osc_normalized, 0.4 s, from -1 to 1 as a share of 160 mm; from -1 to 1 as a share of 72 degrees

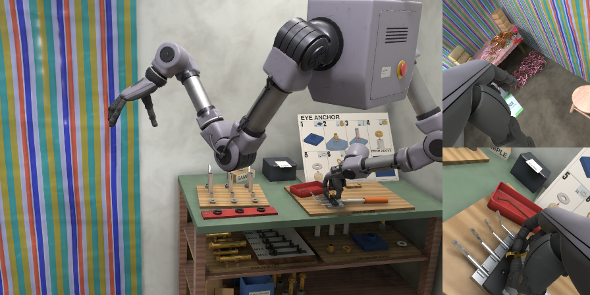R 234 -344 35, 0 1 -100, 88 -47 0, 3, tips 15 33 107, 22 57 108, 5 45 63, -12 42 56, -28 40 51. L 507 353 383, 5 0 -100, -68 -73 -4, 96, tips 15 12 123, 26 -105 124, 5 -106 125, -16 -106 122, -40 -102 103. Base. Camera -596 1170 704, 65 -70 -28, -73 -69 3

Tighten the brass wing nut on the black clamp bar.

[-0.012, 0.003, 0.000, 0.001, 0.000, -0.491, 1.00, -0.011, -0.043, 0.034, 0.006, 0.032, 0.034, 0.000, 0.000, 0.000, 0.000, 0.000, 0.000, 0.000, 0.000, 0.000, 0.000, 0.000, 0.000, 0.000, 0.000, 0.000, -1.00, 0.000, 0.000, 0.000, 0.000, 0.000, 0.000, 0.000, 0.000, 0.000, 0.000, 0.000, 0.000, 0.000, 0.000, 0.000, 0.000, 0.000, 0.000]
